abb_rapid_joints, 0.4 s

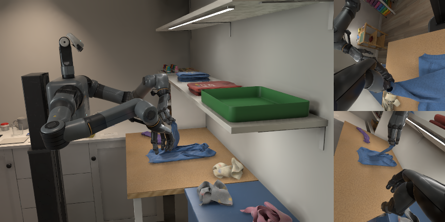R joints -11 73 16 122 93 -69 -23, 469 -363 1003, -1 0 -100, 70 72 0, 37, tips 17 20 124, 26 73 125, 6 73 125, -15 73 121. L joints 63 19 -43 97 69 -87 -61, 555 -110 1063, 50 -4 -87, 54 80 27, 0, tips 11 -50 122, 24 -56 126, 6 -66 123, -13 -55 121. Torso joints 682. Base. Camera 319 -1634 1463, 14 97 -22, 99 -15 -4
T_ROB_R: MoveAbsJ [-11.1,72.9,15.6,121.8,92.6,-68.5,-23.4], vmax, fine, tool0;
T_ROB_R: g_MoveTo 36.5;
T_ROB_R: Set_thumb [16.9,20.0,123.8];
T_ROB_R: Set_index [25.9,73.0,124.9];
T_ROB_R: Set_middle [5.6,73.0,124.5];
T_ROB_R: Set_ring [-14.9,73.3,121.0];
T_ROB_L: MoveAbsJ [62.8,19.5,-42.9,97.3,69.3,-86.6,-60.9], vmax, fine, tool0;
T_ROB_L: g_MoveTo 0.0;
T_ROB_L: Set_thumb [11.3,-49.6,121.5];
T_ROB_L: Set_index [24.3,-56.4,126.4];
T_ROB_L: Set_middle [5.6,-66.3,123.2];
T_ROB_L: Set_ring [-13.3,-55.0,120.6];
Set_torso [681.7];
Set_base [0.0,0.0,0.0];

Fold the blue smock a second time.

T_ROB_R: MoveAbsJ [-11.0,72.9,15.5,121.9,92.6,-68.5,-23.3], vmax, fine, tool0;
T_ROB_R: Set_thumb [16.8,19.5,123.0];
T_ROB_R: Set_index [26.4,73.4,125.0];
T_ROB_R: Set_middle [5.6,73.1,124.5];
T_ROB_R: Set_ring [-15.1,73.4,120.9];
T_ROB_L: MoveAbsJ [65.0,15.8,-46.5,91.1,67.6,-84.1,-64.7], vmax, fine, tool0;
T_ROB_L: Set_thumb [20.9,-75.1,107.9];
T_ROB_L: Set_index [22.4,-32.3,115.4];
T_ROB_L: Set_middle [5.6,-61.6,121.7];
T_ROB_L: Set_ring [-13.4,-54.9,120.7];
Set_base [0.1,0.0,0.0];
